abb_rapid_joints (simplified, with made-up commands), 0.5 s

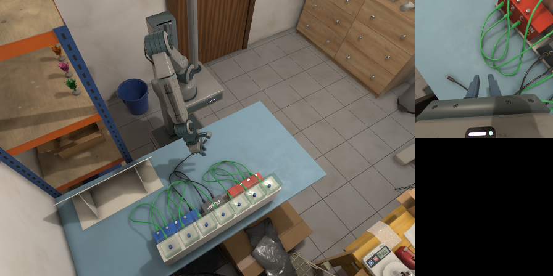R joints 54 28 32 124 17 29 -97, 473 -110 124, 22 33 -92, 84 -55 1, 20. Torso joints 509. Base. Camera 1020 -444 1266, -45 29 -84, 52 85 2
MoveAbsJ [53.8,28.3,32.2,124.0,17.1,28.9,-96.7], v10, fine, tool0;
g_MoveTo 20.1;
Set_torso [509.5];
Set_base [0.0,0.0,0.0];

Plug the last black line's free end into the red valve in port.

MoveAbsJ [55.8,32.1,38.7,131.7,1.9,34.4,-120.7], v300, fine, tool0;
g_MoveTo 17.1;
Set_base [-0.1,0.0,0.0];
